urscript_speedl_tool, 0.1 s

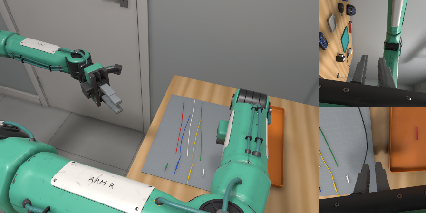R 217 652 424, 1 100 0, 98 -1 -20, 12. L -105 492 471, 61 0 -79, 0 -100 0, 20. Camera 1506, 1 73 69, 100 -1 0

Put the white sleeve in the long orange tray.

speedl(in_tool([-0.078, -0.171, 0.026, -0.02, 0.02, 0.11]), a=5) # right
rq_move(227) # right
speedl(in_tool([0.000, 0.000, 0.001, 0.00, 0.00, 0.00]), a=5) # left
rq_move(208) # left
